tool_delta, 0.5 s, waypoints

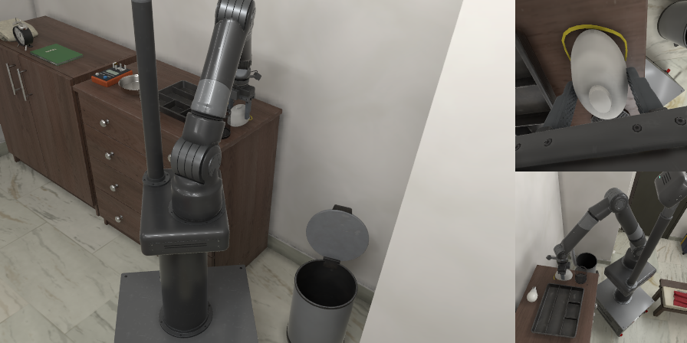R -21 915 1655, 0 100 1, 86 0 -52, 67. Camera 1780, 3 58 81, 100 -6 0

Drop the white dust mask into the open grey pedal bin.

R475581460500500503497
